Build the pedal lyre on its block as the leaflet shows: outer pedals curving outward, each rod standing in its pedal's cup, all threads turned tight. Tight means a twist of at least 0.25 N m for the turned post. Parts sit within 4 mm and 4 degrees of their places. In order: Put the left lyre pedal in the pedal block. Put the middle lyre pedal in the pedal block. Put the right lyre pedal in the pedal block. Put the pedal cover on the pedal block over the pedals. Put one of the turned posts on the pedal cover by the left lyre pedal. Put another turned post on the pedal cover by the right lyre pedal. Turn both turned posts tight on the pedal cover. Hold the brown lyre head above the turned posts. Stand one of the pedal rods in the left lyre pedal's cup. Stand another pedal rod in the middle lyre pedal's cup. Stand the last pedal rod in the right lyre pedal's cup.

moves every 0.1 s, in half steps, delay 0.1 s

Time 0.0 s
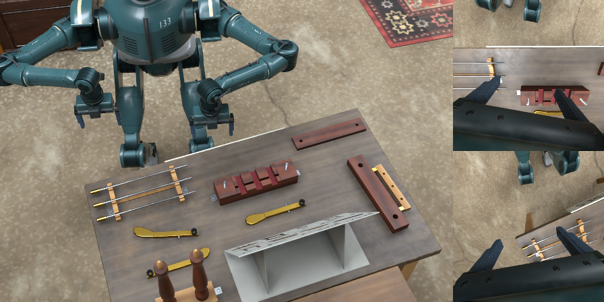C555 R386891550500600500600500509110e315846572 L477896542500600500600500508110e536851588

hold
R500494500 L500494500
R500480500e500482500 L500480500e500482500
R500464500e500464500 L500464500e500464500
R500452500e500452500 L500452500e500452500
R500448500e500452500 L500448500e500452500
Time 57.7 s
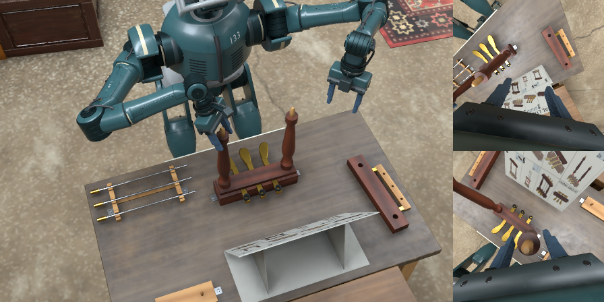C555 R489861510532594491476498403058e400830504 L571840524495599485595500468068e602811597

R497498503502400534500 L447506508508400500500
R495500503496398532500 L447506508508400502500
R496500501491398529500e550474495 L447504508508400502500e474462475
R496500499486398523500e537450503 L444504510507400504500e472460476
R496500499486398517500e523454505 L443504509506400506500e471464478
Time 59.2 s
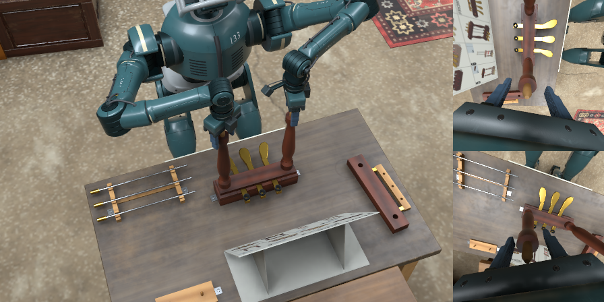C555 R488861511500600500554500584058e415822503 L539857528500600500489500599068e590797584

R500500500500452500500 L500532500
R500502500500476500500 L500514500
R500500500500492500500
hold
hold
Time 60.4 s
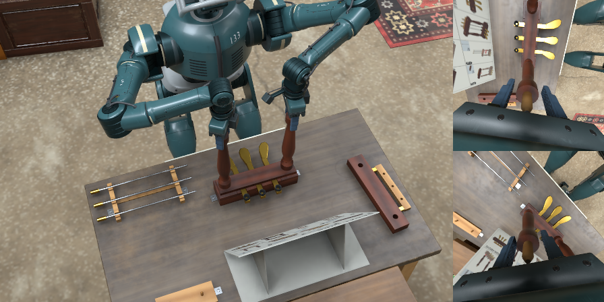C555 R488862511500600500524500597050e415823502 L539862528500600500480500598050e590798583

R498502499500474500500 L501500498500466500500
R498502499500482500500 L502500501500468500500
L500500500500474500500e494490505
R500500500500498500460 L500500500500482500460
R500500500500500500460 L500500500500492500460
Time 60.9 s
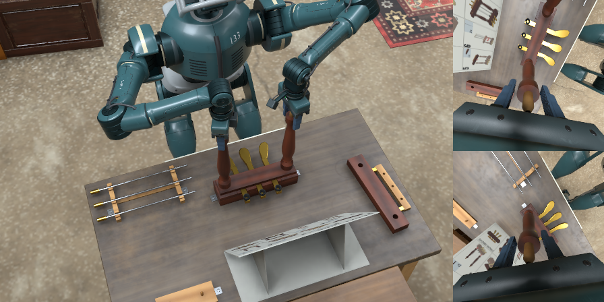C555 R487862511500600500510500599049e414824502 L539862528500600500456500590046e589796584

R502500501500500500460 L500500500500498500460
R502500501500500500461 L500500500500500500463
hold
hold
R501500498500508500500 L500500500500508500500
R501500498500548500500 L500500500500550500500
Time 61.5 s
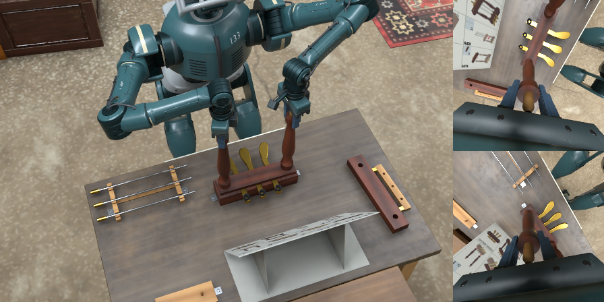C555 R487862511500600500511500599037e415824502 L539862528500600500455500589037e589796584

R501500498500594500500e494480505 L500500500500594500500e511520493
R501500498500618500500 L500500500500616500500
R501500498500624500500 L500500500500620500500
R501500498500624500500 L500500500500622500500e509522492
R501500498500624500500 L502500501500622500500
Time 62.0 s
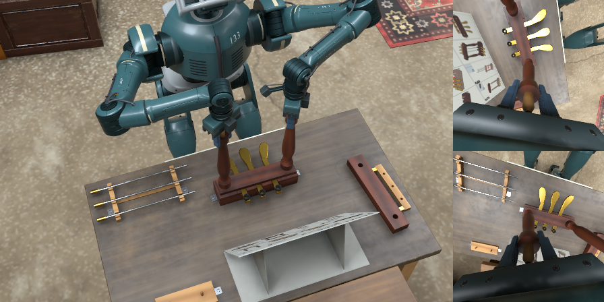C555 R487862511500600500583500555037e413820503 L539862528499600500541500591037e592803581

R501500498500624500500 L500500500501622498500
R501500498500622500500e496476507 L500500500501620498500e507520492
R501500498500622500500 L502500501500620500500
R501500498500624500500 L500500500500622500500
R501500498500622500500 L500500500498622499500e502516492
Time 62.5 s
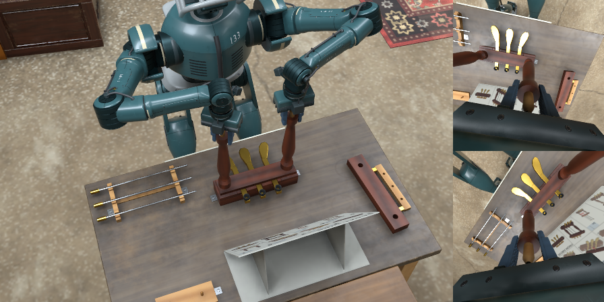C555 R487862511500600500586500450037e413815505 L539862528499600500600501504037e595809579

R501500498500622500500 L501500498498622499500
R500500500500622500500e496470511 L501500498498622499500
R500500500500622500500 L500500500498622499500
R500500500500622500500 L500500500498622499500e504516495
R500500500500622500500 L501500498498622499500
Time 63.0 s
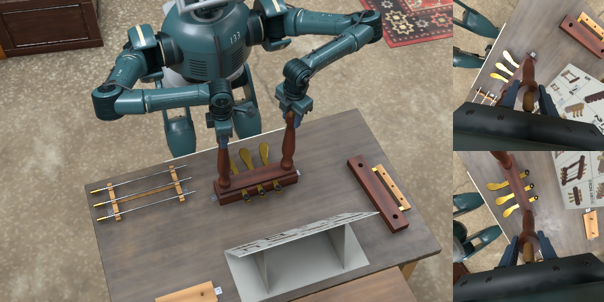C555 R487862511500600500493500400037e412808508 L539862528499600501548501412037e596814577

R500500500500622500500 L500500500498620499500
R500500500500622500500 L500500500498620499500e503514497
R500500500500622500500 L500500500498622499500
R500500500500622500500 L500500500498622499500
R500500500500622500500e503470518 L500500500500622500500e503516497
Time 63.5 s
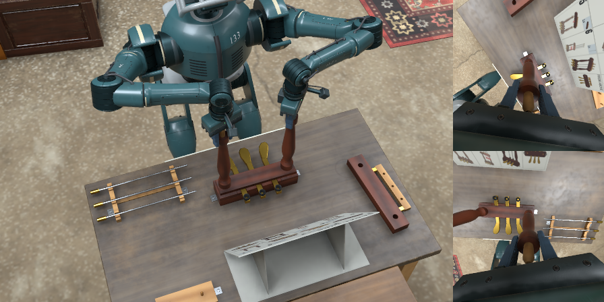C555 R487862510500600500408500462037e412802511 L539862528500600501443500418037e596818575

R502500501500622500500 L500500500500622500500
R502500501500622500500 L500500500500622500500
R502500501501620498500 L502500501500622500500e503514497
R502500501501620498500 L502500501500622500500
R502500501500614500511 L500500500500614500511
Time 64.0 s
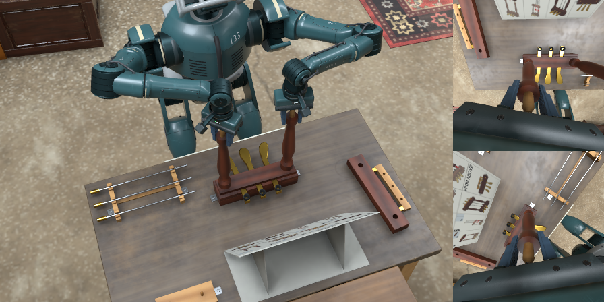C555 R487862510500600500424500565037e413793515 L539862528500600500401500515037e596822574

R502500501500574500500 L502500501500572500500
L502500501500528500500
Le503496505
hold
hold
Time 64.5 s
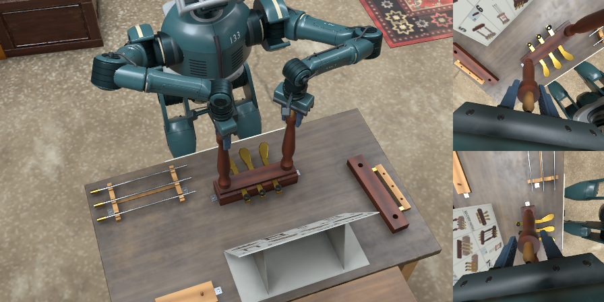C555 R487862511500600500459500591048e414791517 L539862528500600500417500555045e597824574

hold
hold
hold
R500500500500452500500e495508494 L500500500500450500500
R500500500500402500500 L498500499500402500500
R498500499500380500500 L498500499500380500500e500482506
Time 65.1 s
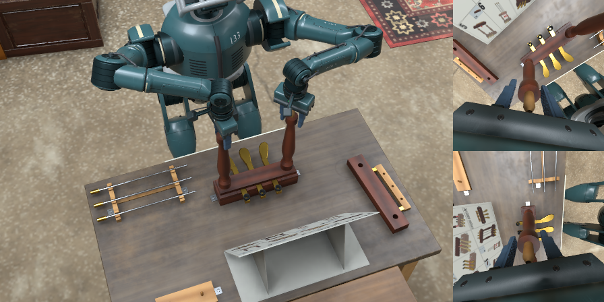C555 R488862511500600500439500579048e413793516 L539862528500600500406500534048e597822574

R500500500500378500500 L500500500499378502500
R500500500500378500500 L500498500499378502500
R500500500500380500500e497528484 L500500500500378500500e498482506
R499500497500380500500 L501500498500378500500
R500500500500378500500 L500500500500380500500
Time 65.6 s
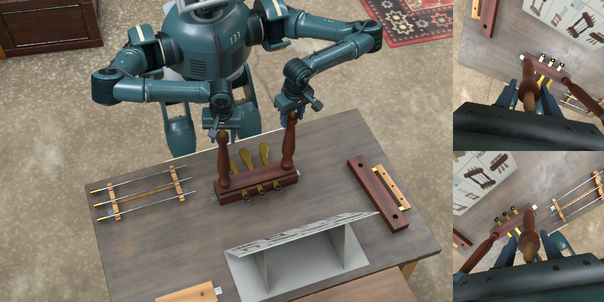C555 R487862511500600500402500481048e412802511 L539862528500600500428500431048e596818576

R500502500500378500500e498526487 L500500500500380500500e498482506
R500502500500378500500 L500500500500378500500
R500500500500378500500 L500500500500378500500
R500500500500378500500 L500500500499378502500e496480507
R500500500500380500500e499520491 L500500500499380502500
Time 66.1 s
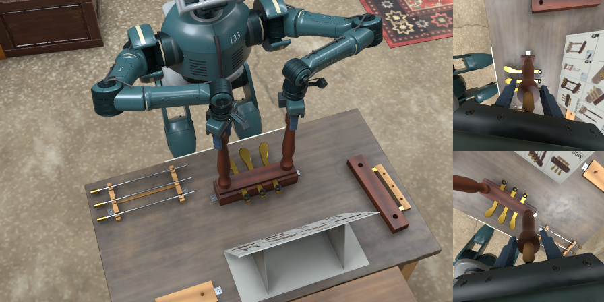C555 R488862511500600500474500404048e412809507 L539862528500600500529500404048e596814578

R500500500500380500500 L499500502500380500500
R500500500500378500500 L499500502502378501500
R500500500500378500500e500522492 L500500500502378501500e494480506
R498500499500378500500 L501500498499378502500
R500500500500378500500 L500498500500378500500
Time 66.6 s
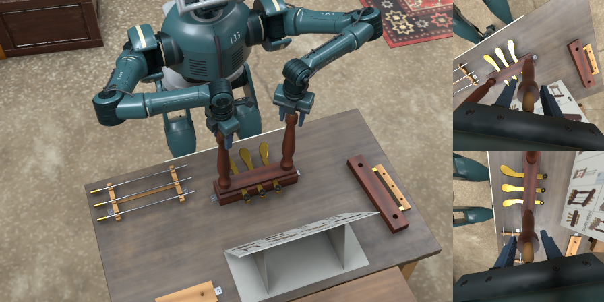C555 R487862510500600499574499433048e412815505 L539862528500600500599500483048e594808579

R500502500500378500500e504518495 L500500500500378500500e493476508
R500500500500380500500 L500500500500380500500
R500498500500380500500 L499500502500380500500
R500500500500378500500 L500500500500378500500e491476508
R500502500499378502500 L499500497500378500500
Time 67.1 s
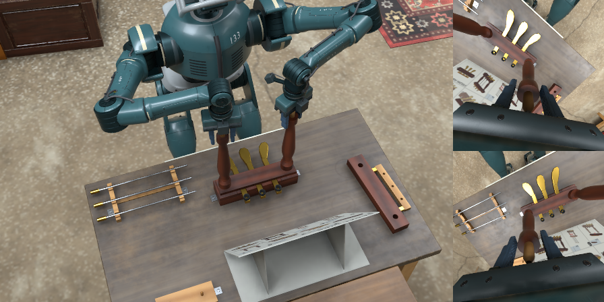C555 R487862511501600500593499536048e413820503 L539862528500600501559500581048e592803581

R500500500499378502500e506514495 L498498499500380500500e489474509
R500500500500378500500 L500500500500380500500
R500500500500386500460 L502500501500386500460e488474511
R500502500500428500460 L500500500500428500460
R500500500500472500460 L499500502500472500460
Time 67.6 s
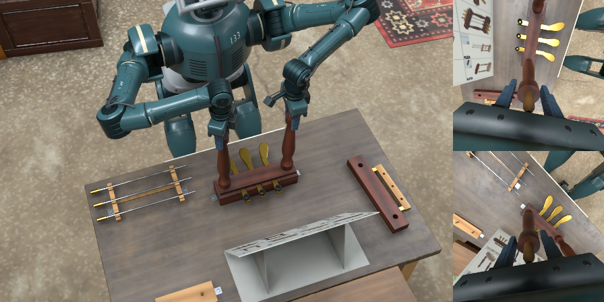C555 R487862510500600500515500599044e414825502 L539862528500600501459499591043e589796583

R500500500500496500461 L500500500500496500462
hold
hold
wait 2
R501500498500550500500 L500500500498550499500
R501500498500600500500e494480505 L500500500498598499500
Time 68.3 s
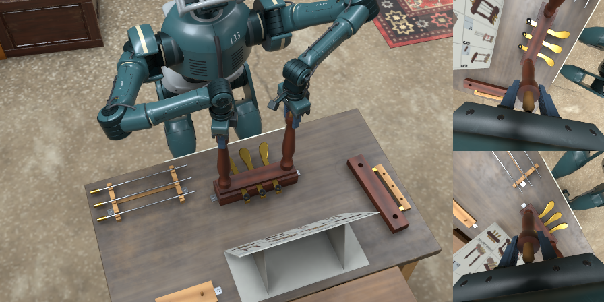C555 R487862511501600500513500599037e414824502 L539862528500600501458499591037e590797583

R500500500500620500500 L500500500500620500500
R500500500500622500500 L500500500500620500500e511522493
R501500498500622500500 L500500500500620500500
R500500500500622500500 L500500500500622500500
R500500500500622500500 L500500500500622500500e508522494
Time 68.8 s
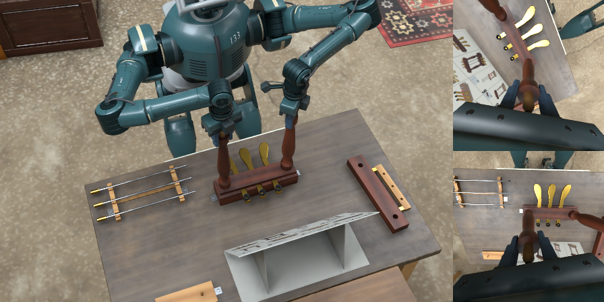C555 R487862511500600500594500535037e413819504 L539862528500600500560500580037e593804580

R500500500500622500500 L500500500500622500500
R500500500500622500500e498476508 L500500500500622500500e508518496
R500500500500622500500 L500500500500622500500
R500500500500622500500 L500500500500622500500
R500500500500620500500 L500500500500620500500e504518493
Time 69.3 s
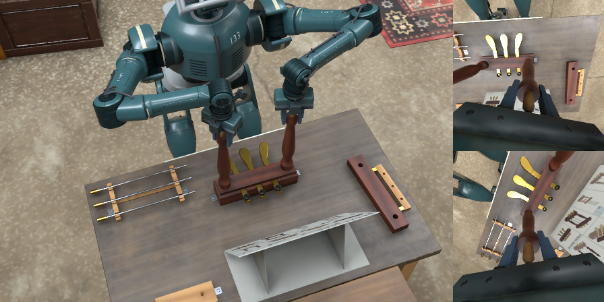C555 R487862511500600500573500431037e412814505 L539862528500600500598500481037e595810579

R500500500500620500500 L500500500500620500500
R500500500500622500500e497474510 L500500500500622500500
R500500500500622500500 L502500501500622500500
R500500500500622500500 L502500501500622500500e502516494
R501500498500622500500 L500500500500622500500
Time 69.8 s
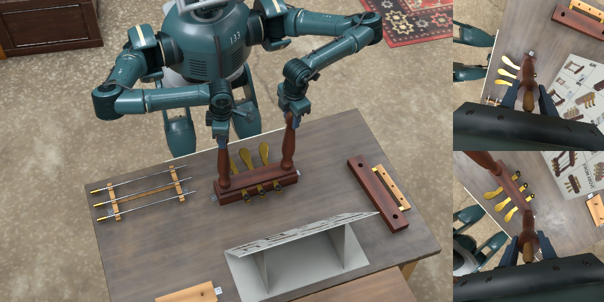C555 R487862511500600500472500404037e412808508 L539862528500600500528500404037e596815577

R500500500500622500500e500472515 L502500501500622500500e502514494
R502500501500622500500 L502500501500622500500
R502500501500622500500 L502500501500622500500
R500500500500622500500 L502500501500620500500e500514494
R500500500500622500500 L502500501498620499500
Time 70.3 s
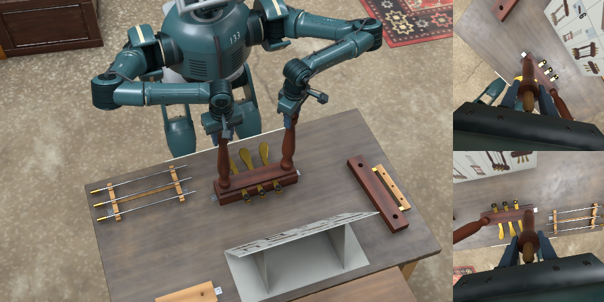C555 R487862511500600500401500483037e412801511 L539862528499600500426500433037e596819576

R502500501500622500500 L502500501498622499500
R503500499500622500500e506466521 L503500499498622499500e499512496
R502500501500620500500 L503500499498622499500
R502500501500612500511 L503500499498614499511
R503500499500572500500 L501500498498572499500
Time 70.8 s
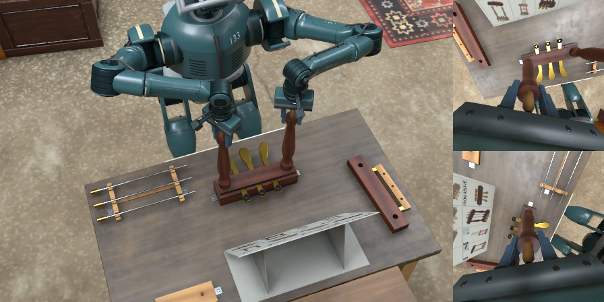C555 R487863511500600500440500580037e413792516 L539862528499600501406499535038e597824574

R500498500500528500500 L500500500500528500500
hold
R498500499500500500500
hold
hold
hold
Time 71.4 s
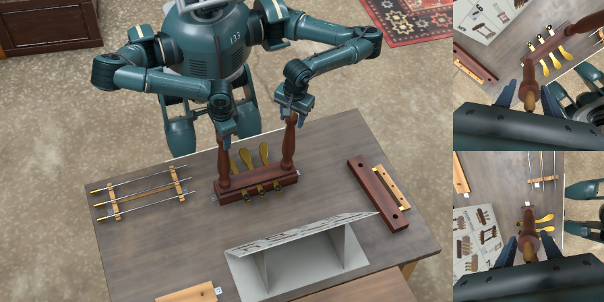C555 R487862510500600500459500591048e413792517 L539862528500600500416499555048e597824574

hold
R500500500500450500500 L500500500500450500500e501488504
R500500500500402500500 L500500500500402500500
R500500500500380500500 L500500500500380500500
R500500500500378500500 L500500500500378500500e500482508
R500500500500378500500e496526486 L500500500500378500500
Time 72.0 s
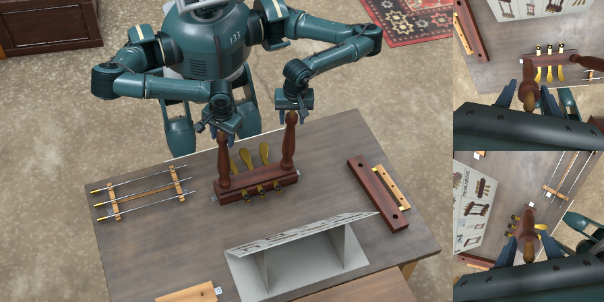C555 R488862510500600500406500535048e412798513 L539862528499600500402500479048e597821575

R500500500500380500500 L500500500500380500500
R500500500498378499500 L500500500500380500500
R500502500500378500500 L500500500500378500500e498484506
R500500500500378500500 L500500500500378500500
R500500500500380500500e499522489 L500500500500378500500
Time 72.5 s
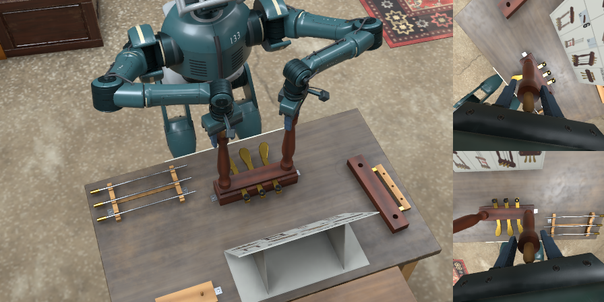C555 R488862511500600500427500432048e412806509 L539862528500600500475500403048e596817577

R500500500500380500500 L500500500500378500500
R500500500500378500500 L500500500500378500500e496478507
R500500500500378500500 L500500500500380500500
R500500500500378500500e500520492 L500500500500380500500
R500502500500378500500 L497500501499378502500
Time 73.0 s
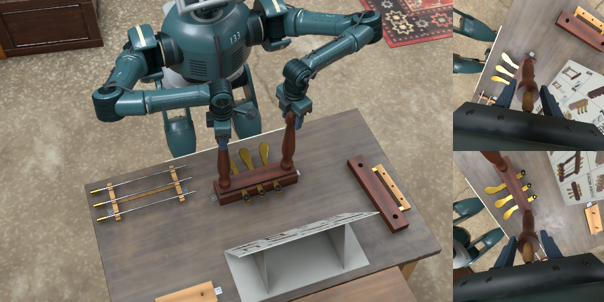C555 R488862511500600500528500404048e412812506 L539862528500600500575500434048e595812578

R500500500500380500500 L499498502499378502500e495478509
R498500499500380500500 L500500500500378500500
R500500500500378500500 L500500500500380500500
R500502500500378500500e504518495 L500500500500380500500e494478506
R500500500500378500500 L500500500499378502500
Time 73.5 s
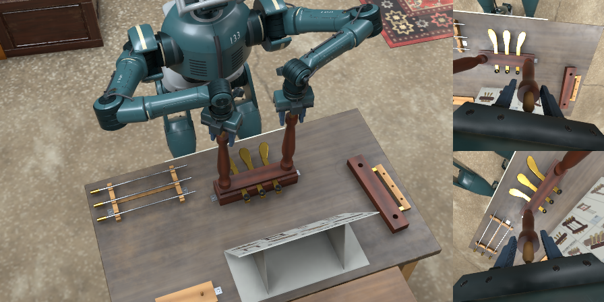C555 R488863510501600500598499482048e413818504 L539862528500600500593500537048e594807580

R500500500500378500500 L500500500499378502500e491476510
R500502500499378502500 L500500500500378500500
R500500500499380502500e506514495 L501498498500380500500
R500498500500380500500 L500500500500380500500
R500500500500378500500 L500500500499378502500e489474509
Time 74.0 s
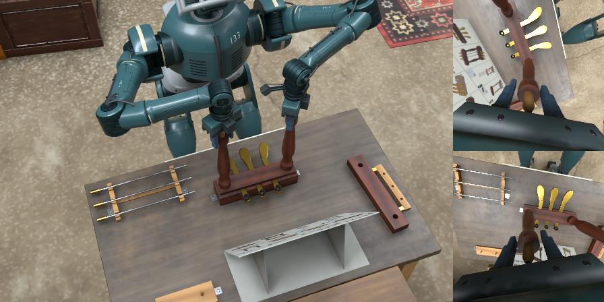C555 R487862511500600500560500580048e414822503 L539862528500600500508500600048e592800582

R500502500500386500460 L500500500500386500460
R500500500500428500460 L500500500500428500460
R500500500500472500460 L500500500500474500460
R501500498499496502462 L500500500499496502462
R501500498
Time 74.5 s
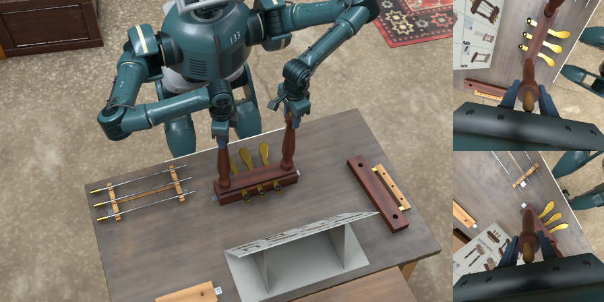C555 R487862511500600500510500600037e415825502 L539862528500600500455500589037e590797583

hold
L498500499500500500500
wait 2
R501500498500550500500e497486503 L500500500500550500500
R501500498500598500500 L500500500500598500500
R501500498500622500500 L500500500500620500500e511524493
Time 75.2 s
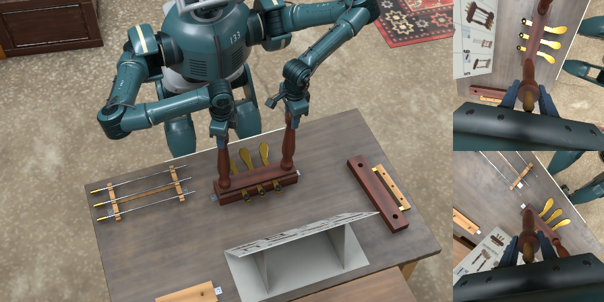C555 R487862511500600500542500591037e414823503 L539862528500600500488500599037e591800582

R501500498500624500500 L500500500500622500500
R501500498500624500500 L500500500500622500500
R501500498500624500500 L500500500500622500500e509522492
R501500498500624500500 L500500500500622500500
R501500498500624500500e496476507 L500500500500620500500e506518494
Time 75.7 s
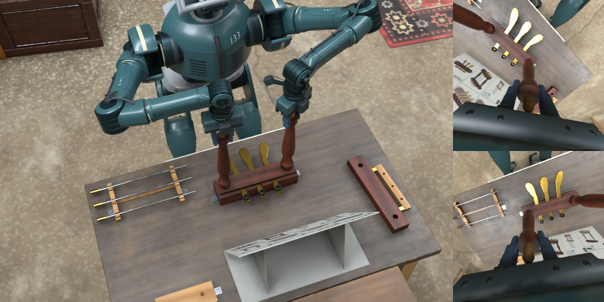C555 R487863511500600500600500503037e413819504 L539862528500600500583500555037e594806580

R501500498500624500500 L500500500500620500500
R500500500500624500500 L500500500500622500500
R500500500500624500500 L500500500500622500500e506518495
R500500500500622500500 L500500500500622500500
R501500498500622500500e497472510 L502500501500622500500
